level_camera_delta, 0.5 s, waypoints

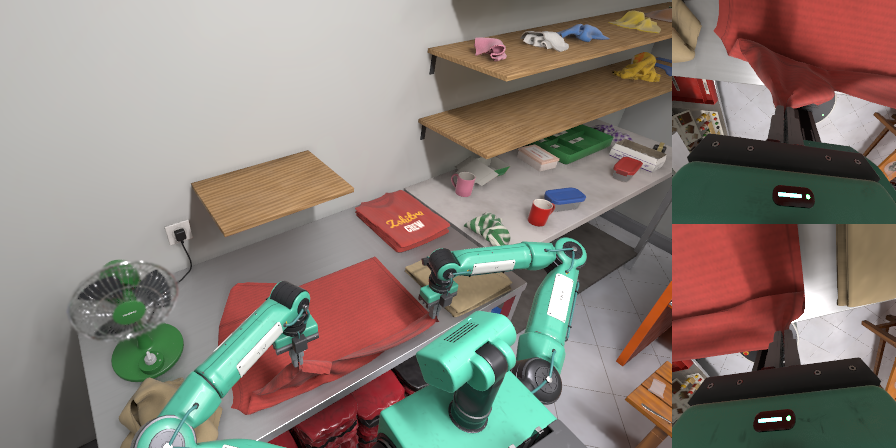R 314 1029 876, 1 100 -1, 88 0 47, 3. L -93 934 640, 4 100 -8, 88 1 47, 3. Base. Camera 1974, 0 61 79, 100 -1 0

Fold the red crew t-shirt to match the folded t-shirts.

R516521471511500506498 L521532462509500505499 B500500500
